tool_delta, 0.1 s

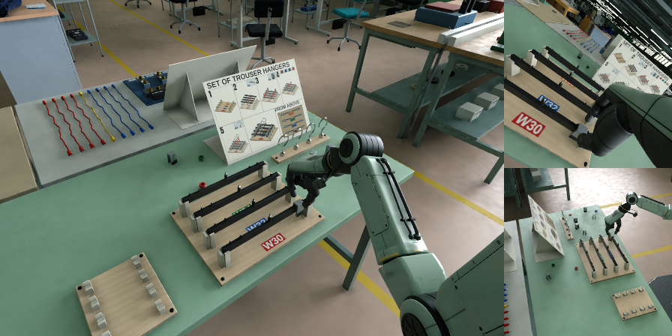R 146 604 611, -1 100 0, -58 0 81, 14, tips 19 33 148, 20 81 150, 8 52 78, -14 50 71. Base. Camera 709, 1 63 77, 100 -2 0

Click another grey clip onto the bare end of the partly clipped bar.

R480517484500500510505t501497500i499502500m500500507r500499507 B500500500
